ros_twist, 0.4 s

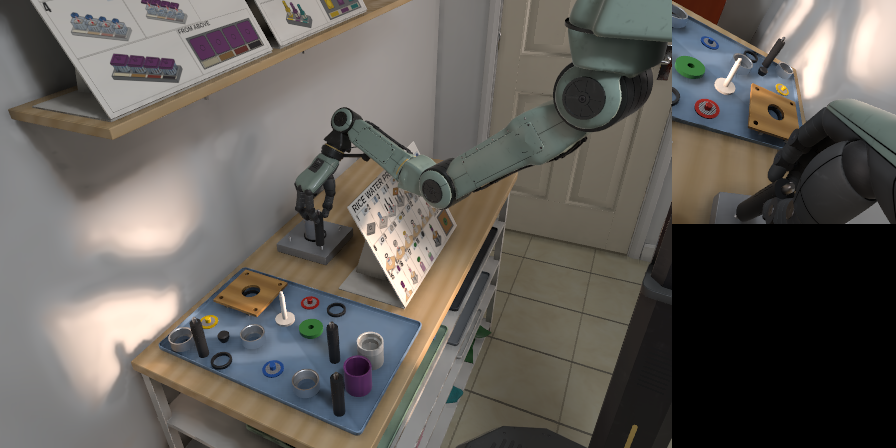R 721 -17 148, 3 1 -100, 29 96 1, 17, tips 20 35 149, 30 70 150, 8 73 149, -13 51 68. Base. Camera -70 902 877, 53 -66 -53, -80 -59 -6

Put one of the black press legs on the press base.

twist: {linear: {x: 0.000, y: -0.002, z: -0.029}, angular: {x: 0.00, y: 0.00, z: 0.00}}
gripper: {position: 0.002}
thumb: {thumb_x: 0.000, thumb_y: 0.000, thumb_z: 0.000}
index: {index_x: 0.000, index_y: 0.000, index_z: 0.000}
middle: {middle_x: 0.000, middle_y: 0.000, middle_z: 0.000}
ring: {ring_x: 0.000, ring_y: 0.000, ring_z: 0.000}
cmd_vel: {linear: {x: 0.000, y: 0.000}, angular: {z: 0.000}}
